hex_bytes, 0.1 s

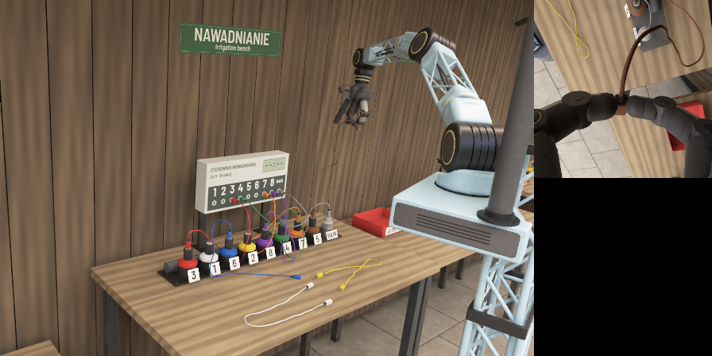R 403 351 2119, -6 98 -17, -32 15 94, 7, tips 0 -18 157, 30 121 160, 0 12 159, -30 126 155. Camera 868, 2 28 96, 100 -8 0

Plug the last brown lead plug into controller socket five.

93B7D37B37A882F6D9FFF800800800800800800800800800800800800
